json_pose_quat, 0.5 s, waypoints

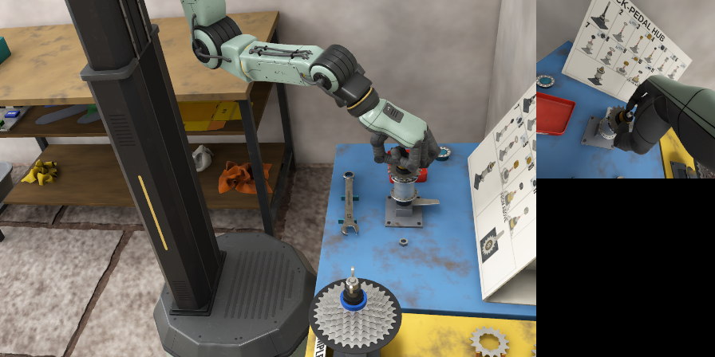R 543 -262 950, 3 -1 -100, 96 -29 3, 17, tips 22 31 129, 23 82 130, 8 53 90, -13 48 79. Base. Camera 491 -1179 1679, -20 76 -62, 98 14 -14
{"arm": {"position": [0.543, -0.262, 0.950], "rotation": [0.012, 0.803, 0.595, 0.011], "gripper": 0.017, "thumb": [0.022, 0.031, 0.129], "index": [0.023, 0.082, 0.130], "middle": [0.008, 0.053, 0.090], "ring": [-0.013, 0.048, 0.079]}, "base": [0.000, 0.000, 0.000]}

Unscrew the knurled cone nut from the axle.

{"arm": {"position": [0.541, -0.263, 0.951], "rotation": [0.019, 0.932, 0.363, 0.007], "middle": [0.007, 0.053, 0.090], "ring": [-0.013, 0.049, 0.079]}}
